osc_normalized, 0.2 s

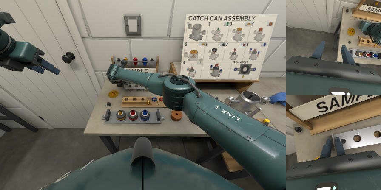R 642 117 41, 62 -5 -79, -7 -100 0, 16. L 442 347 263, 49 -4 -87, -10 -100 -1, 50. Base. Head 0 46. Camera 110 0 474, 70 0 -72, 0 -100 0

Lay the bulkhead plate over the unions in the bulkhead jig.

[0.001, 0.000, -0.033, 0.000, 0.000, 0.000, 0.71, 0.000, 0.000, 0.000, 0.000, 0.000, 0.000, 0.09, 0.000, 0.000, 0.000, 0.000, 0.000]
